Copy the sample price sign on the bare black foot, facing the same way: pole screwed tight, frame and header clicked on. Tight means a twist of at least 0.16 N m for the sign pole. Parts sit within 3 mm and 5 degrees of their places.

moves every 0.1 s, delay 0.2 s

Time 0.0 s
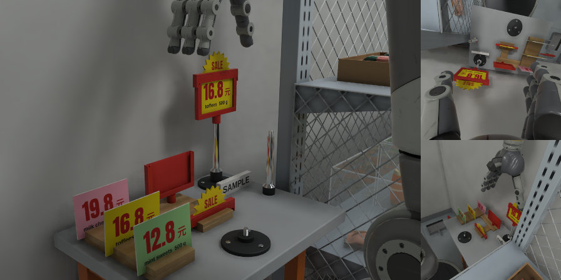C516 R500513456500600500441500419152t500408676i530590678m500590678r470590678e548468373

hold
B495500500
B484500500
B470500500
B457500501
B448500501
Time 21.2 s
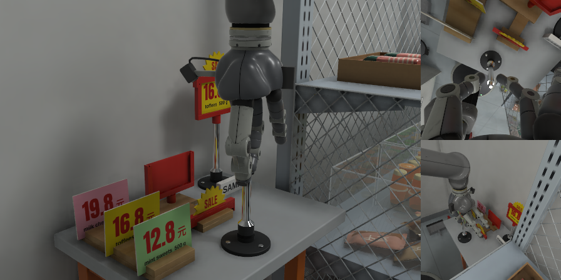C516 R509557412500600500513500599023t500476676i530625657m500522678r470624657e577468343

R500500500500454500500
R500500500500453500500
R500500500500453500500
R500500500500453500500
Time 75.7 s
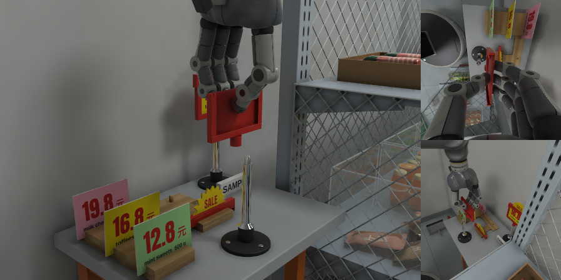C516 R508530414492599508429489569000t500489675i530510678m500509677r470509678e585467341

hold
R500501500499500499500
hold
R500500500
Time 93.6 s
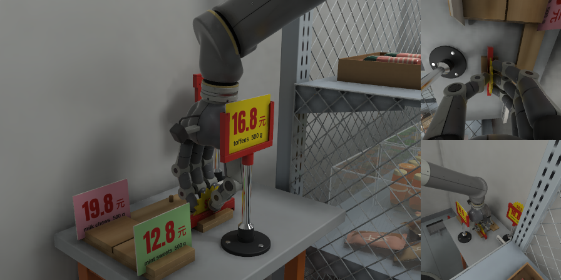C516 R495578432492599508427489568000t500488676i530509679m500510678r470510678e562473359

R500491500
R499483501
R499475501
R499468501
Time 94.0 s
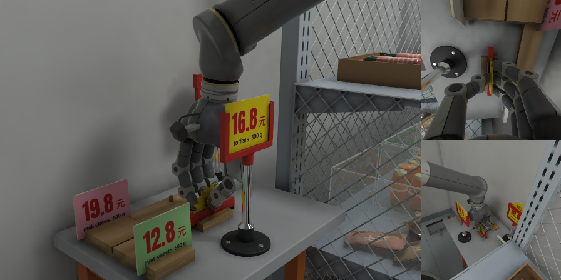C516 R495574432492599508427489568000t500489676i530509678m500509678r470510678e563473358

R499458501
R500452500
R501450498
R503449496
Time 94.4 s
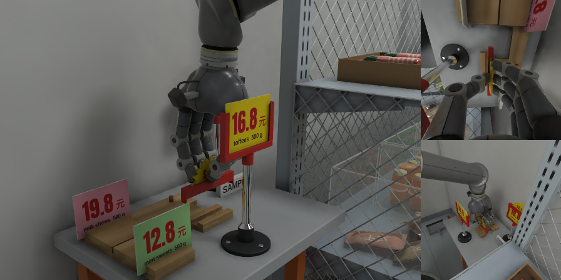C516 R495559433492599508428489568000t500489676i530509678m500509678r470510678e567471355

R506451492
R510454487t500521489m500490496r500487494
R515460479
R520465473
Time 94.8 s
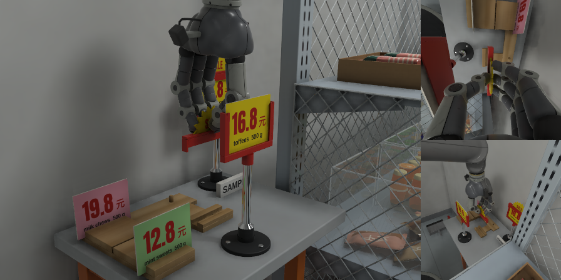C516 R498535429492599508428488568000t500489676i530509678m500509678r470510678e571470351

R522469470499501499500
R521472472
R516482478
R511491484
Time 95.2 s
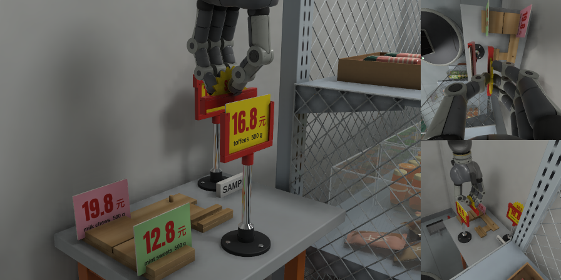C516 R506520416492599508428488569000t500489676i530509678m500509678r470509678e582467343

R505497492
R502499498
hold
hold
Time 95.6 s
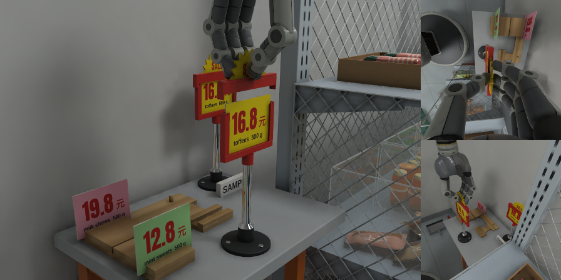C516 R509518412492599508428489569000t500489676i530509678m500509678r470509678e586467340

R500504500501500500500
R500508500
R500508500501500501500
R500505500
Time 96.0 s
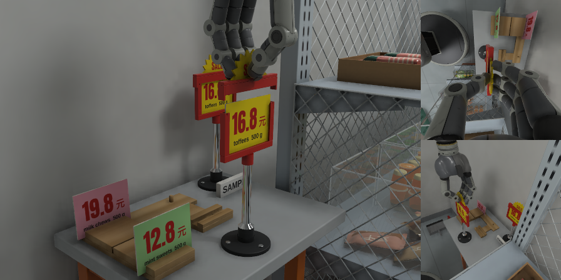C516 R509519412492599508428489568000t500489676i530509678m500509678r470509678e586467340

R500504500
R500504500
R500505500m500491496r500486494
R500504500
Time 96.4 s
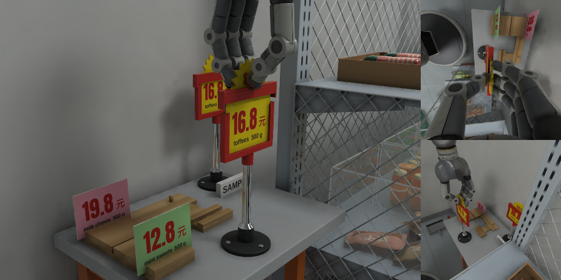C516 R509522412491599509428488568000t500489676i530509678m500509678r470509678e587467339

R500504500
R500504500
hold
hold
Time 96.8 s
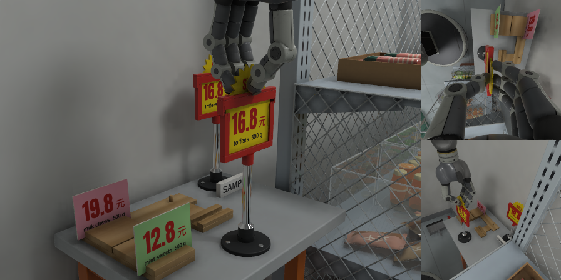C516 R509524412491599509428488568000t500489676i530509678m500509678r470509678e587467339

hold
R500502500
R500503500
R500504500
R500505500
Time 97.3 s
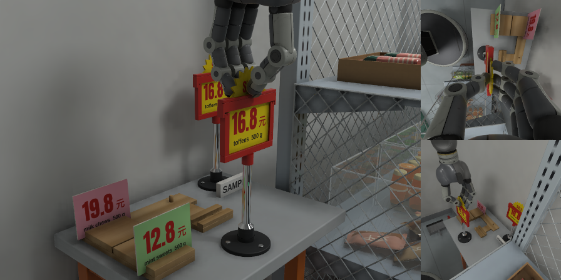C516 R509524412491599509428488568000t500489676i530509678m500509678r470509678e587467339

hold
hold
R500502500
R500499500
hold
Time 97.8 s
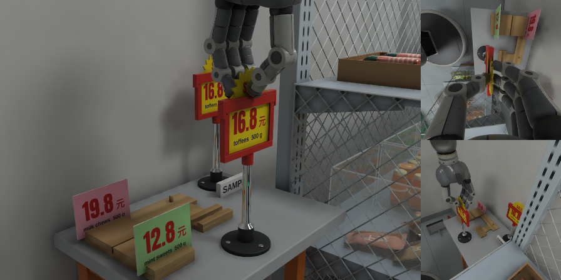C516 R509524412491599509428487568000t500489676i530509678m500509678r470509678e587467339

hold
R500499500
Rt500521490r500485493
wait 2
Rt500511495i500494497m500496498r500492497
Rt500500499i500499500m500500501r500500501
Rt500499500i500501500m500502500r500502500
Rt500498500i500503500m500503500r500503500
Rt500497499i500504499m500504499r500504499
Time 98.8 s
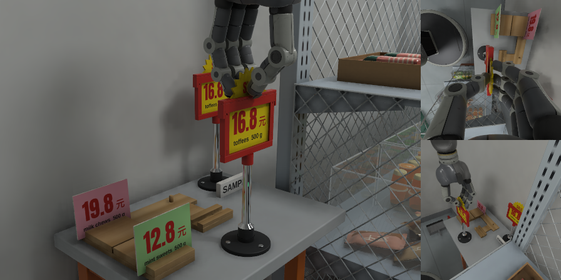C516 R509524412491599509428488568001t500487676i530510679m500511678r470511679e587467339

Rt500492500i500509500m500508500r500508500
Rt500484499i500515500m500515500r500514500
Rt500487500m500512500
Rm500508500
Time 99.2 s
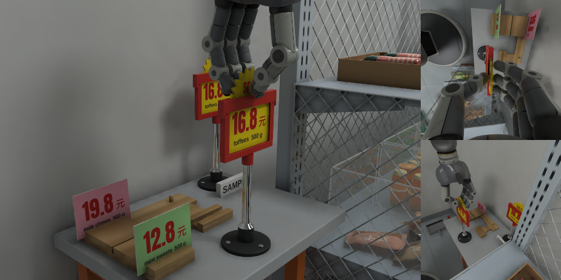C516 R509524412491599509428488568020t500477676i530521678m500521678r470521678e587467339

hold
hold
hold
R500496500
R500488500
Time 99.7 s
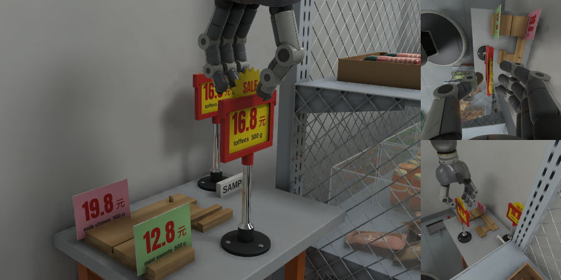C516 R509524412491599509428488568031t500471676i530526678m500526678r470526678e587467339

R500479500
R501469499
R504465497
R508467493
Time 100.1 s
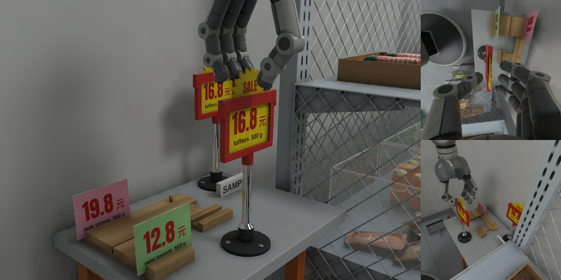C516 R510515412491599509428487568031t500471676i530526678m500526678r470526678e586467339

R510475491
R509484492
R506492495
R503498498
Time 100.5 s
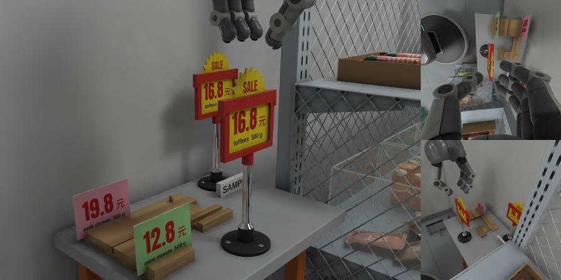C516 R513504409491599509428487568031t500471676i530526678m500526678r470526678e588467338

hold
hold
hold
hold
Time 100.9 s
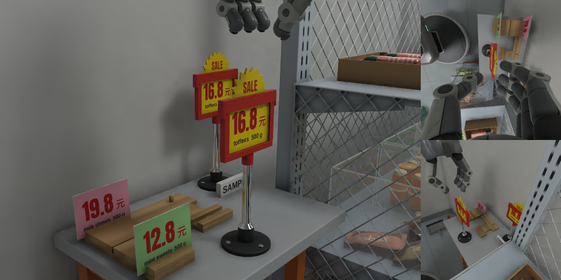C516 R514503408491599509428487568031t500471676i530526678m500526678r470526678e588467338

hold
hold
hold
hold
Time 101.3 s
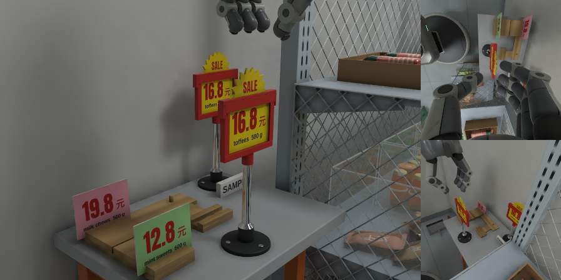C516 R514503408491599509428488568031t500471676i530526678m500526678r470526678e588467338

hold
